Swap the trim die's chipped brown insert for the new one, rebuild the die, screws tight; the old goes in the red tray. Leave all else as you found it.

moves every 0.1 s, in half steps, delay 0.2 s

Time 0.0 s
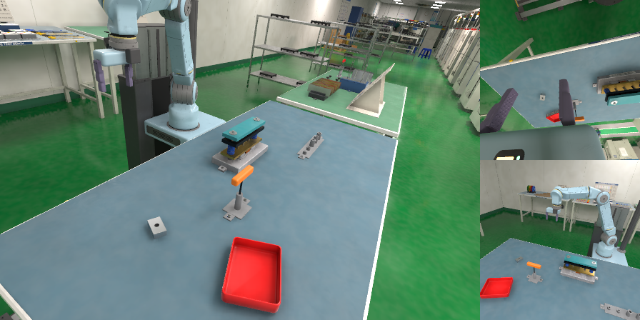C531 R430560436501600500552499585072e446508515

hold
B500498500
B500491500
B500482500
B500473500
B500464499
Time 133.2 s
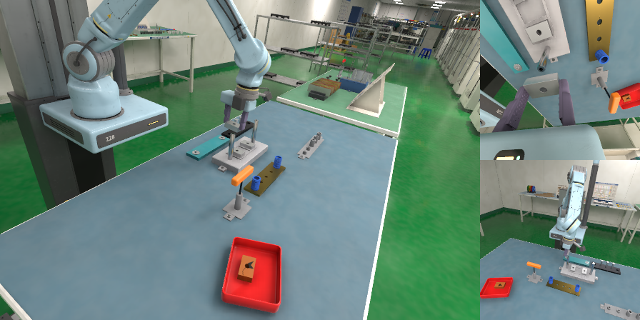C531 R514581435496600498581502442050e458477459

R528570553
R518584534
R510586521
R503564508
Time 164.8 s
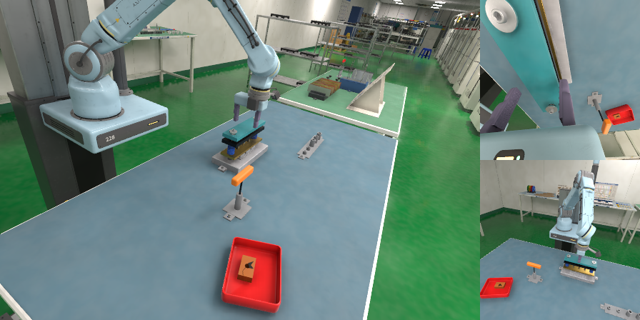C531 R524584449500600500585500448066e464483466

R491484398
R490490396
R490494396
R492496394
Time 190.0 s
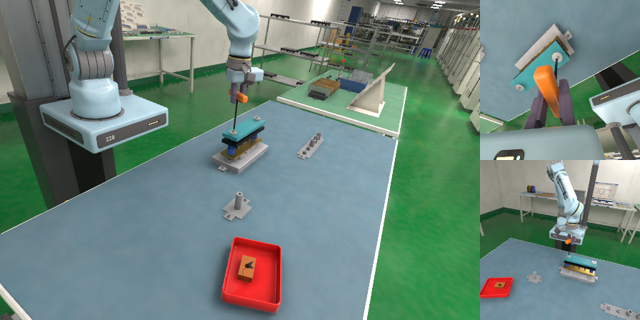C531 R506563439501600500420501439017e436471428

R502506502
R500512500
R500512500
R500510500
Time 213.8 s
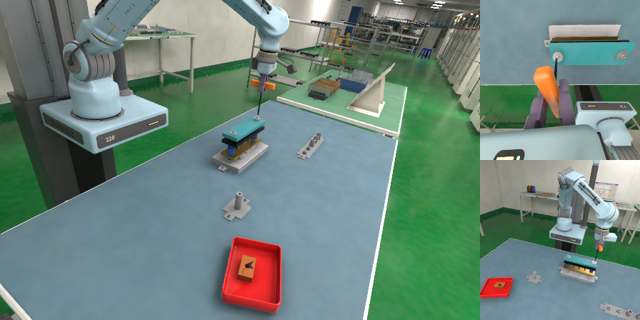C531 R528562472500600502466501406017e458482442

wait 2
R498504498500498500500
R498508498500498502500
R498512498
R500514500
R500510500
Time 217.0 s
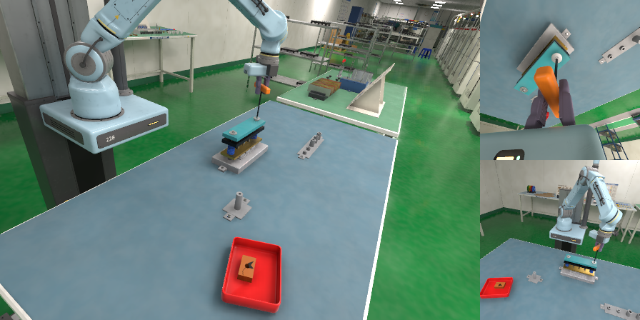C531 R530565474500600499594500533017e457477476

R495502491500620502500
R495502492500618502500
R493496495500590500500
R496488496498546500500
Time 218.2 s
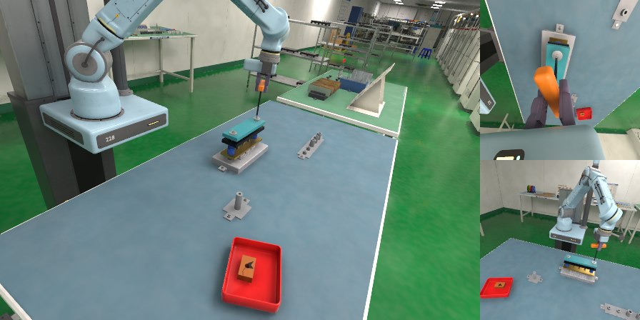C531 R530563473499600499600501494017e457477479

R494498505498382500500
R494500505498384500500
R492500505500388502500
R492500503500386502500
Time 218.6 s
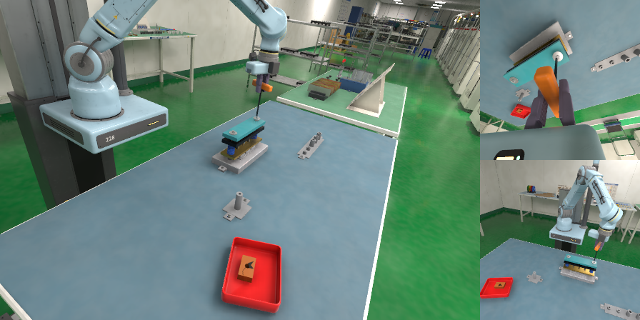C531 R529563475501600498568501573017e456476472

R494500499500386500500
R494500497500388500500
R494500497498388500500
R494500497498390500500
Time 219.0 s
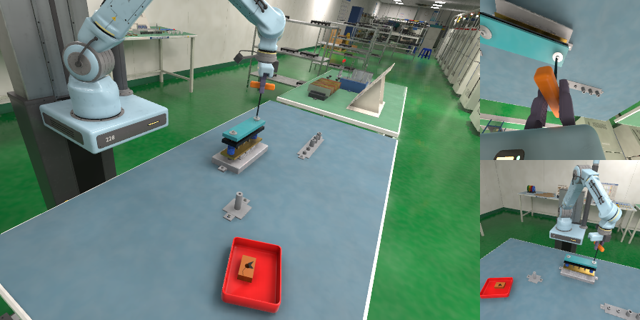C531 R528563475501600500490501599017e455475465

R495500494500390500500
R495500492500392500500
R497502492500392500500
R499500494500392500500
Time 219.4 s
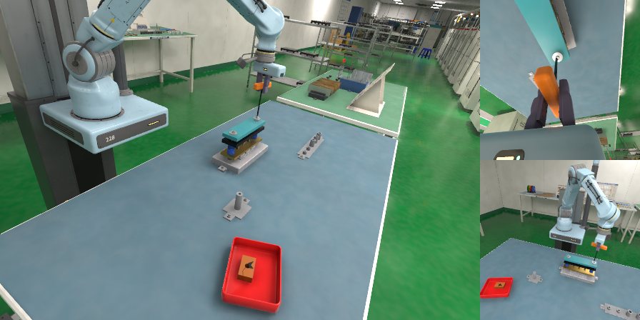C531 R527563475501600500419501559017e455475458

R501500494500394500500
R501500494500394500500
R503500494500396500500
R505500493498396500500
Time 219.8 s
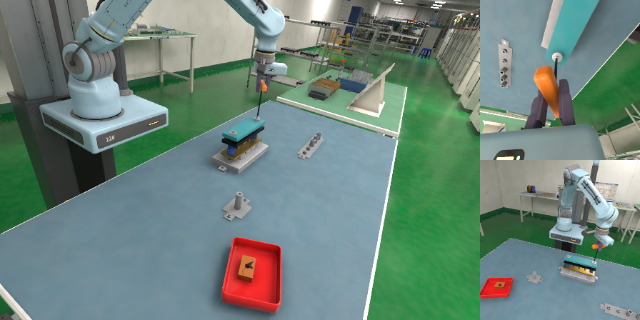C531 R526563473501600502402501482017e456477450

R506500495498396502500
R506500497500404502500
R504502500500440500500
R500504500500478500500
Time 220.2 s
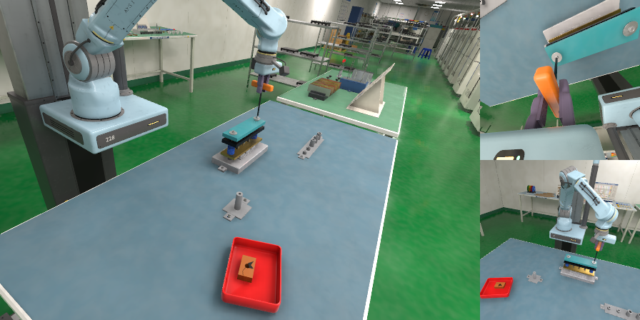C531 R527563472499600501442501418017e458480444

R498508502
R500512500
R500510498
R500504500
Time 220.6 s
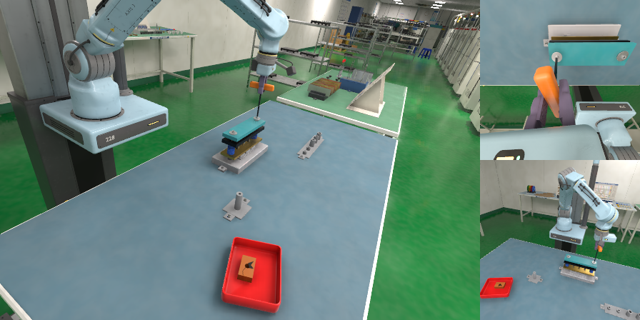C531 R528564472499600501467501406017e459482442

hold
hold
R498504502500542500500
R496504502500586500500
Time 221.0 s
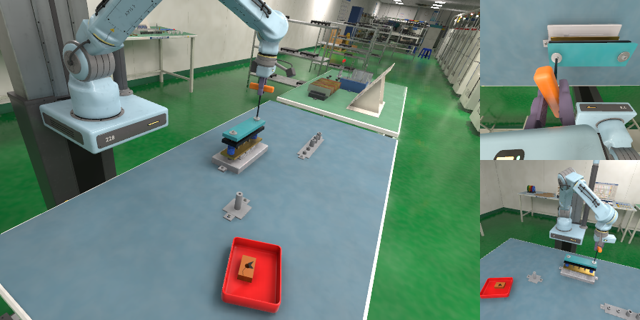C531 R528564472499600501467501406017e459482442

R494504505500604500500
R496504504500604500500
R497504506500606498500
R499504506500608498500
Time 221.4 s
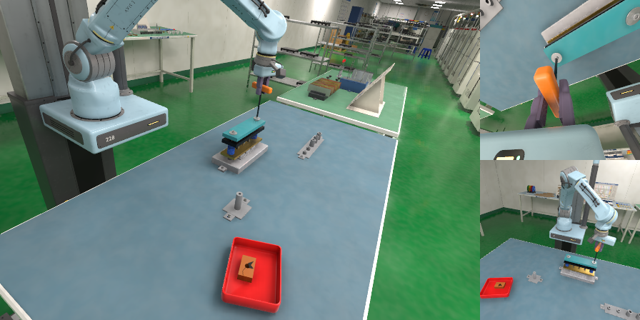C531 R527564472499600502420501440017e458480446

R499504506500610500500
R501504506500610500500
R503502506498612500500
R503502506498612500500
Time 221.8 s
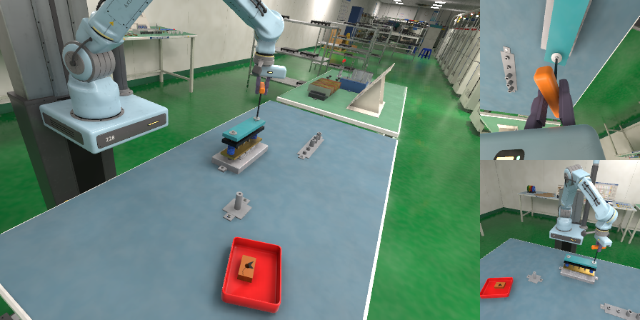C531 R526564474501600503401501515017e456477452

R504502504498608500500
R504502502500610500500
R506502501500612502500
R506502499498614502500
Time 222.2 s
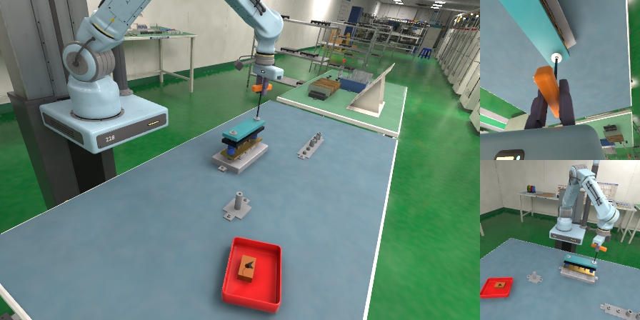C531 R527565475503600501444501583017e455475460

R506502499498616502500
R506502497498616502500
R506502495500614502500
R503502494500614502500
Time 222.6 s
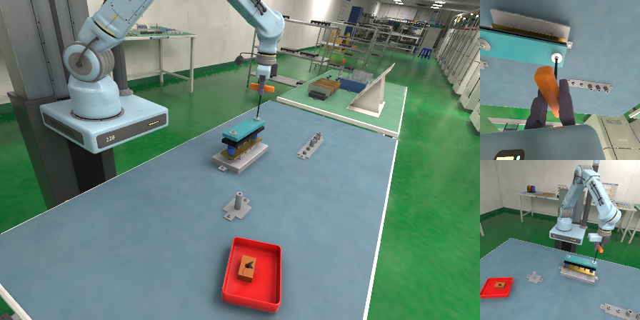C531 R529565476502600500526500597017e456475468

R503502494500616502500
R501502492500618502500
R501502492500620502500
R499502492500620502500
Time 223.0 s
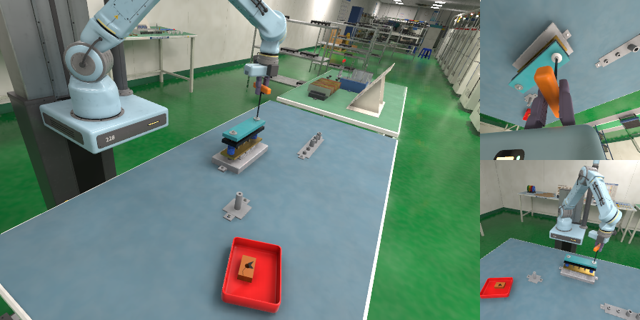C531 R530565475501600499590500543017e457477475

R497502492500618502500
R495502492500618502500
R493502493500620502500
R493496495500592500500
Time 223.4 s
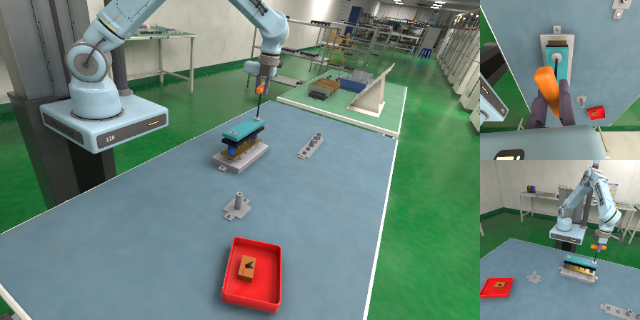C531 R530565473499600499590500457017e457478482

R496488498500544500500
R498484500500486502500
R502486504500428502500
R505498506498392500500
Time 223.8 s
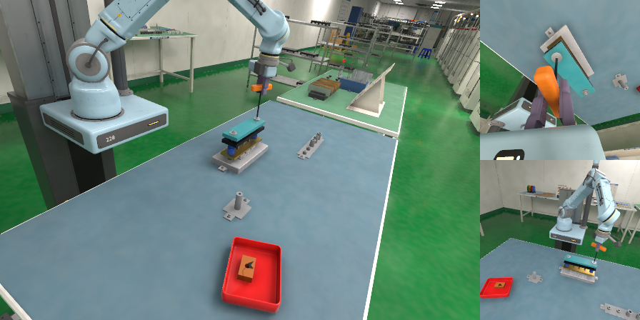C531 R529564472499600500557501418017e457480488

R505502508498382500500
R501500508500382502500
R499500506500382502500
R499500506500382502500
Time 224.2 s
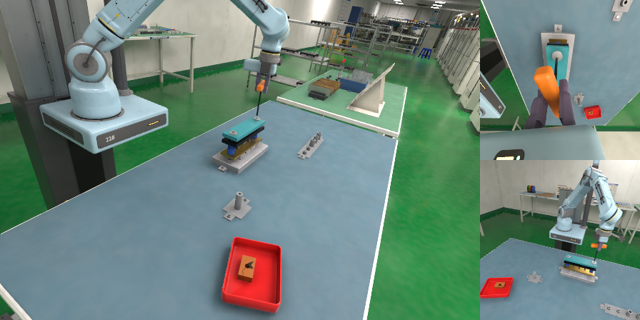C531 R530563474499600499598501482017e457478482

R497500508498380500500
R495500507498380500500
R492500505500386500500
R494500503500388502500
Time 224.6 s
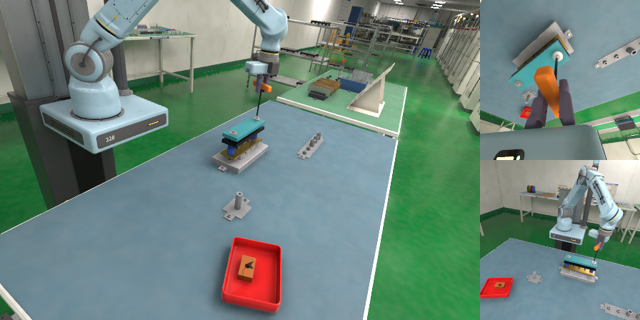C531 R530563475500600498575501566017e456476475

R494500501498386500500
R492500501500386500500
R492500499500386500500
R494500497500386500500
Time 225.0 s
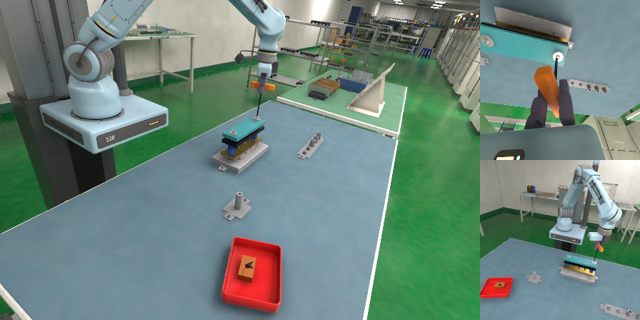C531 R528563475502600499501501600017e455475468

R494500497500390500500
R495500494498392500500
R497500492498394500500
R497500494500392502500
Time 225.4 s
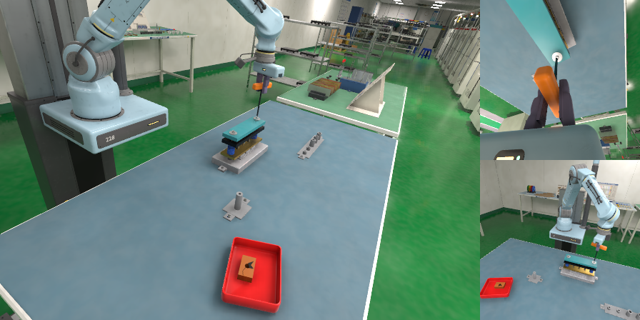C531 R527563475502600501426501567017e455475460

R499500494500392502500
R501500494500392500500
R501500494500394500500
R503500492500394500500
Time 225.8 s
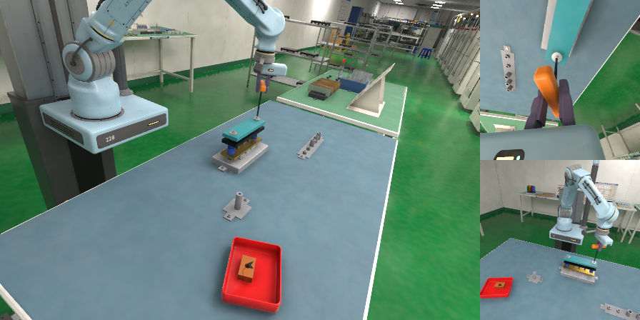C531 R526563473500600501400501493017e456477453

R505500493500396500500
R506500495500398500500
R506500497500406500500
R504502498500440500500
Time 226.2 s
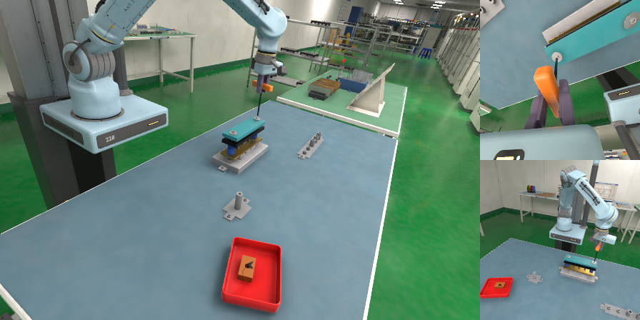C531 R527563472500600502435501424017e457479446

R500504500500478502500
R500508500
R500514500500500500500
hold
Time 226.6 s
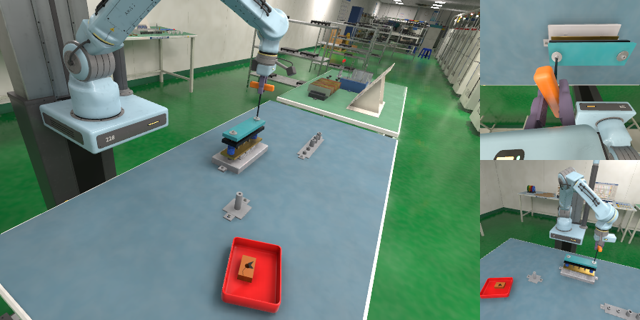C531 R528563472499600502467501406017e458482443

hold
hold
R498504502500542500500
R494504503500586500500
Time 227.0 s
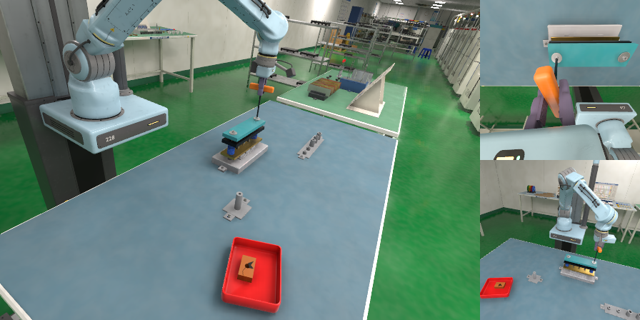C531 R528565472499600502467501406017e459482443

R494504505500602500500
R497504506500606500500
R497504506500606500500
R497504506500606500500
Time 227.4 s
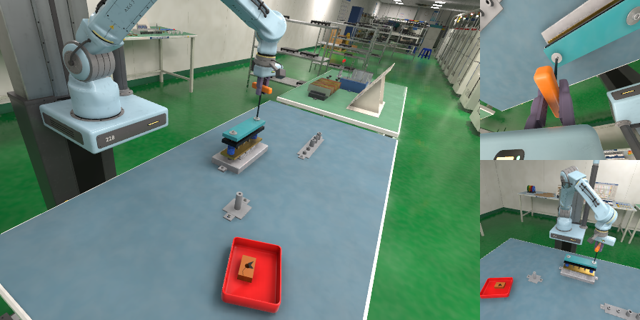C531 R527565472500600502419501441017e458480446

R499502506500608500500
R501502508498612500500e497492530
R503502508498610500500e498494532
R503502506500610500500
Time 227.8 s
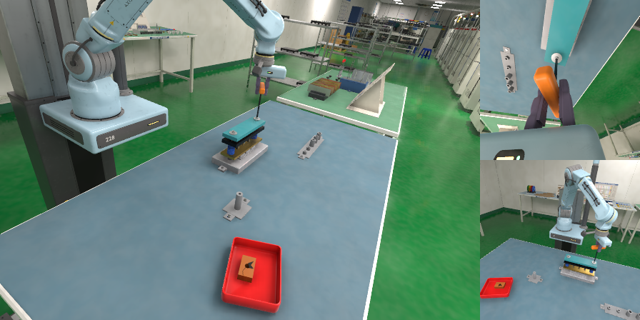C531 R526565474501600502401501516017e456477453

R504502504500610500500
R504502504498612500500
R506502501498612500500
R506502499500614502500
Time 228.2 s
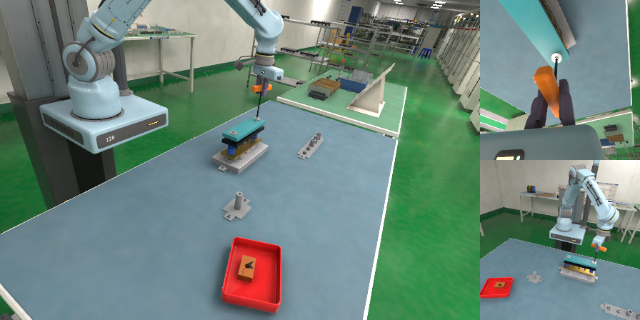C531 R527565475502600501445500583017e456476460

R506502499500614502500
R506502497498614502500
R506502495498616502500
R505502493500620502500
